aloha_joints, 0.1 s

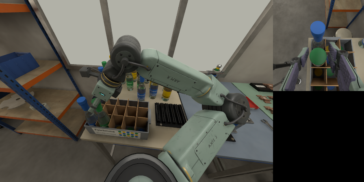R joints 52 97 -44 136 -52 79 5, 459 197 225, 0 58 -82, 100 0 0, 46. Torso joints 611. Base. Head 6 42. Camera 239 9 507, 74 8 -67, 11 -99 0
[0.915, 1.696, -0.776, 2.368, -0.916, 1.374, 0.091, 0.38, 0.611, 0.000, 0.000, 0.000, 0.106, 0.735]

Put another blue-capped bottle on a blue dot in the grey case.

[0.914, 1.699, -0.772, 2.364, -0.912, 1.377, 0.091, 0.38, 0.611, 0.000, 0.000, 0.000, 0.104, 0.734]
